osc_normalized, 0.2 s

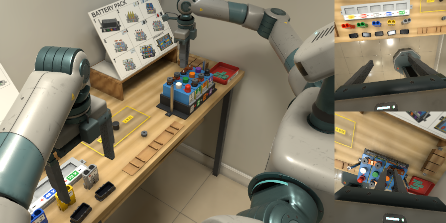R 629 -465 153, -1 0 -100, 14 -99 0, 23. L 451 286 292, 0 0 -100, 0 -100 0, 128. Base. Camera 81 565 803, 41 -67 -62, -85 -53 0

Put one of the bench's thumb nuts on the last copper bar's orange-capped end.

[-0.002, -0.002, -0.029, 0.010, 0.006, 0.014, 1.00, 0.000, 0.000, 0.000, 0.000, 0.000, 0.000, -1.00, 0.000, 0.000, 0.000]
